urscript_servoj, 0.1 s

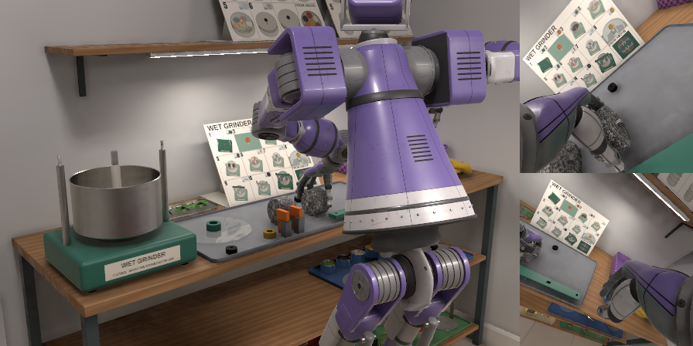R joints 98 106 -81 121 86 -50 9, 378 -423 292, 0 0 -100, 99 15 0, 16, tips 15 31 124, 23 62 126, 7 62 125, -10 40 66. L joints 84 -3 -104 74 33 -87 105, 477 -81 54, -4 11 -99, -96 -29 0, 96, tips 15 9 124, 21 -103 125, 4 -103 125, -12 -103 121. Torso joints 480. Base. Camera -1098 742 610, 90 -36 -26, -37 -93 0
servoj([1.7139, 1.8457, -1.4182, 2.1096, 1.4980, -0.8694, 0.1591]) # right
rq_move(212) # right
set_thumb([0.015, 0.031, 0.124]) # right
set_index([0.023, 0.062, 0.126]) # right
set_middle([0.007, 0.062, 0.125]) # right
set_ring([-0.010, 0.040, 0.066]) # right
servoj([1.4669, -0.0551, -1.8151, 1.2873, 0.5706, -1.5180, 1.8355]) # left
rq_move(0) # left
set_thumb([0.015, 0.009, 0.124]) # left
set_index([0.021, -0.103, 0.125]) # left
set_middle([0.004, -0.103, 0.125]) # left
set_ring([-0.012, -0.103, 0.121]) # left
set_torso([0.480])
set_base([0.000, 0.000, 0.0000])

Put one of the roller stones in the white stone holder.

servoj([1.4676, -0.0546, -1.8154, 1.2883, 0.5709, -1.5180, 1.8363]) # left
rq_move(7) # left
set_thumb([0.015, 0.006, 0.124]) # left
set_index([0.021, -0.100, 0.125]) # left
set_middle([0.004, -0.101, 0.125]) # left
set_ring([-0.012, -0.100, 0.121]) # left
set_base([0.000, 0.000, 0.0002])
